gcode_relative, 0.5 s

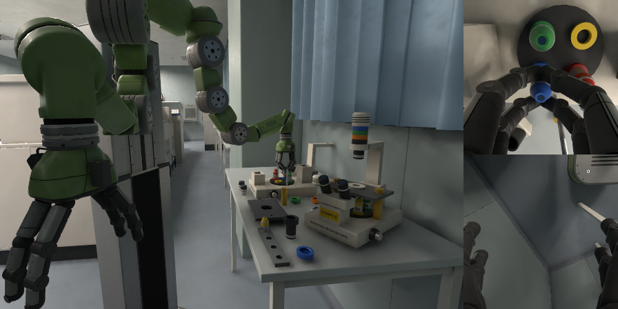R 232 -445 1007, 0 0 -100, 0 100 0, 126, tips 18 -74 147, 18 74 147, -18 74 147, -18 -74 147. L 326 553 908, 1 0 -100, -88 -48 -1, 0, tips 19 5 146, 18 -5 147, -18 -5 147, -18 6 146. Base. Camera 530 -648 1195, -38 91 -17, 93 38 -2

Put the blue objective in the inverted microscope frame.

T2 G91 G1 X0.1 Y-0.9 Z-9.4 A-0.1 B0.3 C0.0 S0.0
T2 M100 (thumb) -0.4 1.4 1.0
T2 M100 (index) 0.0 -1.5 1.5
T2 M100 (middle) 0.0 -1.5 1.4
T2 M100 (ring) 0.0 1.3 1.4
